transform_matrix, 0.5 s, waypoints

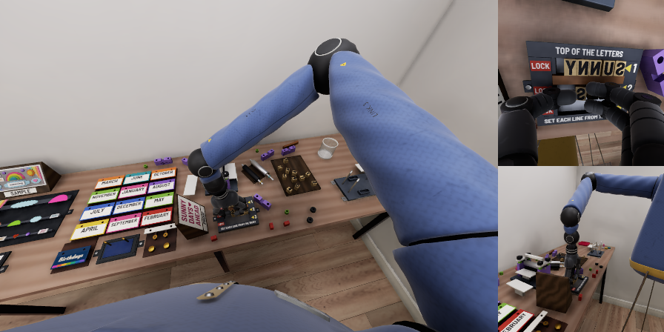R 470 151 35, 8 -16 -98, 37 -91 18, 12, tips 0 -18 158, 15 16 160, -15 16 160. Base. Camera 135 13 756, 66 12 -74, 18 -98 0
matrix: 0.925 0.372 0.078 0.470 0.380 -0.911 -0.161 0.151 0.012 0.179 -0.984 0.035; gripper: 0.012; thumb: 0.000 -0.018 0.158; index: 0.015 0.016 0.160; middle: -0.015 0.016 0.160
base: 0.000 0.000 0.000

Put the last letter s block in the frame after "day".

matrix: 0.925 0.372 0.079 0.470 0.380 -0.911 -0.161 0.151 0.012 0.179 -0.984 0.035; gripper: 0.014; thumb: 0.000 -0.020 0.158; index: 0.015 0.018 0.160; middle: -0.015 0.018 0.160
